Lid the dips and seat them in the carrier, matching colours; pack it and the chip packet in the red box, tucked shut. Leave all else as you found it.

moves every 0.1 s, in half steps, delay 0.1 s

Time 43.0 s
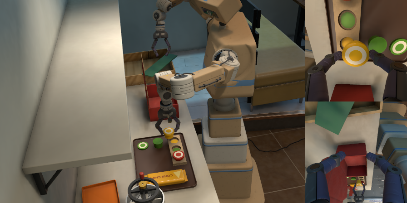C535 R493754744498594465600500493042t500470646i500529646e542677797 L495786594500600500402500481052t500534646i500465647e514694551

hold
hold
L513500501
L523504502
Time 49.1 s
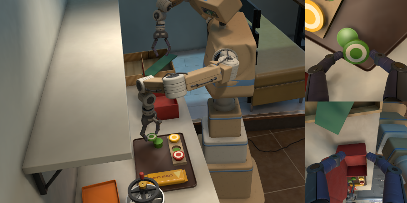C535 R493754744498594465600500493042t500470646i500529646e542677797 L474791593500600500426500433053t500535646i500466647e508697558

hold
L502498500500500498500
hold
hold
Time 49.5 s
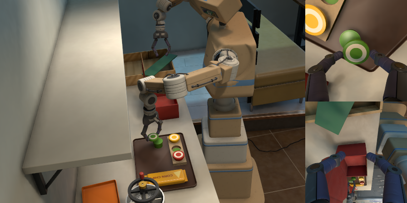C535 R493754744498594465600500493042t500470646i500529646e542677797 L475791593501600500425501434053t500535646i500466647e508697558

L517502496
L529506493
L529510493
L524514496
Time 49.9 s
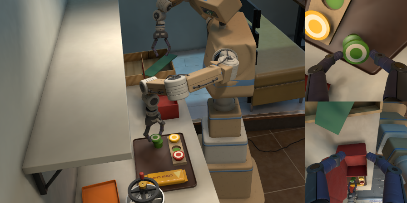C535 R493754744497594465600500493042t500470646i500529646e542677797 L479792592500600500425501434053t500535646i500466647e509698556

L514516497
L506516499
L502514500
L502510500t500498500i500504500
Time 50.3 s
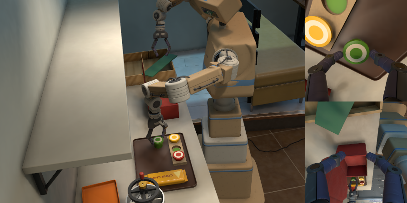C535 R493754744498594465600500493042t500470646i500529646e542677797 L480796592501600500425501434053t500535646i500466647e510701555

L502504500t500499500i500501500
Lt500501500i500499500
Lt500503500i500497500
hold
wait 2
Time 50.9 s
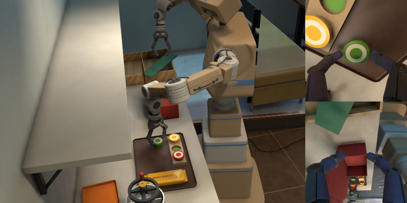C535 R493754744498594465600500493042t500470646i500529646e542677797 L480797592501600500425501434059t500538646i500463647e509701555

L504498501
hold
L502498500
hold
L502496500
L502490500
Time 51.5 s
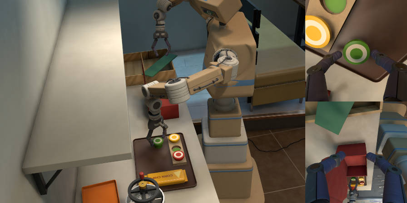C535 R493754744498594465600500493042t500470646i500529646e542677797 L480797592501600500425501434059t500538646i500463647e509701555

L501484498
L501482498
L500484498
hold
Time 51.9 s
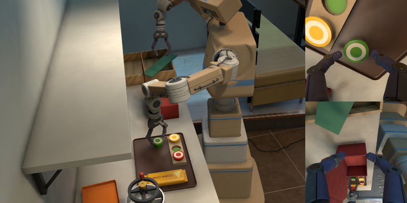C535 R493754744498594465600500493042t500470646i500529646e542677797 L480794592501600500425501434059t500538646i500463647e510700555

L502494500
hold
Lt500489500i500511500
L502498500t500497499i500505499
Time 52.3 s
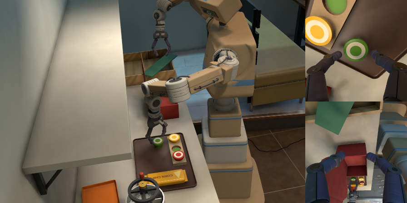C535 R493754744498594465600500493042t500470646i500529646e542677797 L480794592501600500425501434055t500536646i500464647e510700555

Lt500497500i500504500
Lt500499500i500501500
Lt500494499i500506499
Lt500496500i500505500
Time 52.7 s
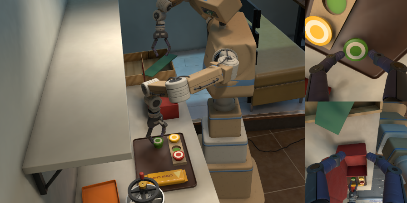C535 R493754744498594465600500493042t500470646i500529646e542677797 L480794592501600500425501434045t500531646i500470646e510700555

Lt500499500i500501500
Lt500497500i500505499
Lt500498500i500501500
Lt500497500i500504500
L502500500t500501501i500499501
L502504500t500500501
L502508500
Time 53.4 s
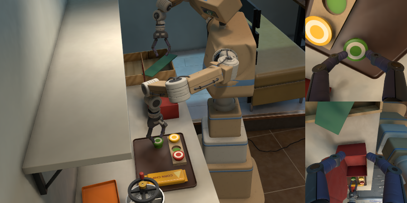C535 R493754744498594465600500493042t500470646i500529646e542677797 L480794592501600500425501434036t500527646i500475646e510700555

L502512500t500499500
L502512500
L502514500
L502516500
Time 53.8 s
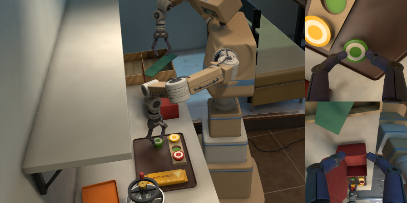C535 R493754745497594465600500493042t500470646i500529646e542677797 L480796592501600500425501434037t500527646i500474646e510701555

hold
Li500499502
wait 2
L503508497i500499503
L503502497i500499502
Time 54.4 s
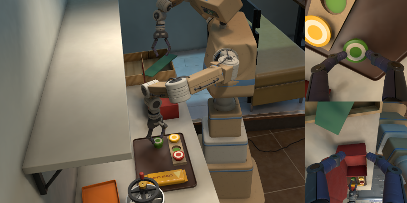C535 R493754745498594465600500493042t500470646i500529646e541677797 L480796592501600500425501434037t500527646i500474645e510701555

L502496500t500495499i500504500
L502492500t500494498i500507498e498490500
L504492499t500500499i500502499
Lt500512501i500489501
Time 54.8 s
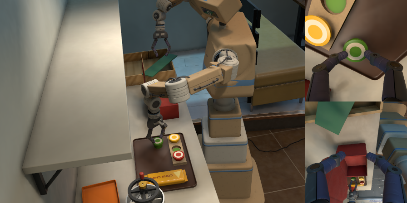C535 R492754744498594466600500493042t500470646i500529646e542677797 L480795592501600500425501434028t500522645i500478645e510699555

Lt500519501i500481501
Li500483501
hold
Lt500503500
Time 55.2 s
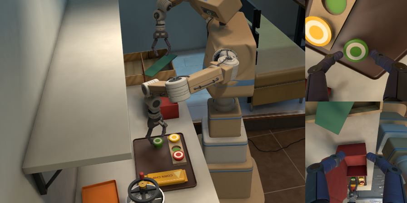C535 R493754744497594465600500493042t500470646i500529646e542677797 L480795592501600500425501434062t500540646i500461646e510699555

hold
hold
L502504500
L502512500
L502514500
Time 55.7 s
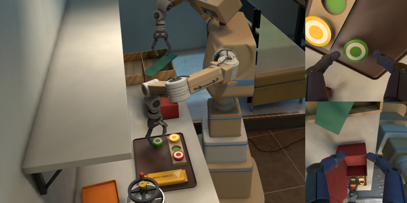C535 R493754744497594465600500493042t500470646i500529646e542677797 L480796592501600500425501434067t500542646i500459647e510700555

L502512500t500494500i500506500
L502508501t500498500i500503500
L502504501t500495499i500508499
Lt500495500i500505500
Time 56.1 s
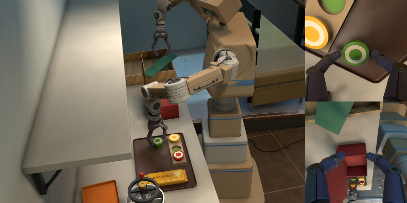C535 R493754744498594466600500493042t500470646i500529646e542677797 L480798592501600500425501434060t500539646i500462647e509702556

Li500505500
L502498500t500500501i500501500
Lt500497499i500506499
L502496500t500494499i500511498
L502488500t500491498i500514497
